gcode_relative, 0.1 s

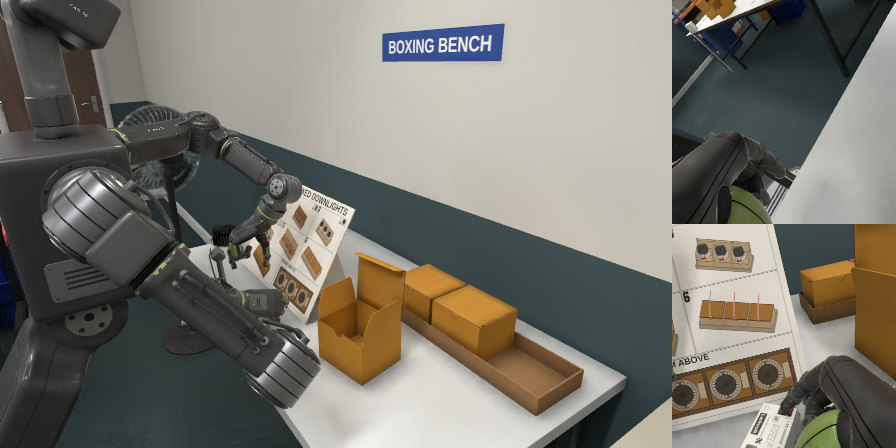R 364 49 52, 36 64 -68, 89 -45 4, 30, tips 15 14 124, 14 74 125, 6 44 67, -10 40 59, -21 40 54. L 364 159 123, 0 0 -100, 87 -50 0, 43, tips 15 -7 124, 15 -86 125, 6 -44 74, -10 -40 66, -21 -39 60. Base. Camera 14 -832 613, 49 80 -36, 85 -53 -3

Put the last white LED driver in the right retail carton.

T1 G91 G1 X3.3 Y-9.1 Z20.6 A-5.2 B2.3 C2.2 S15.0
T2 G91 G1 X0.0 Y0.0 Z0.0 A0.0 B0.0 C0.0 S42.8
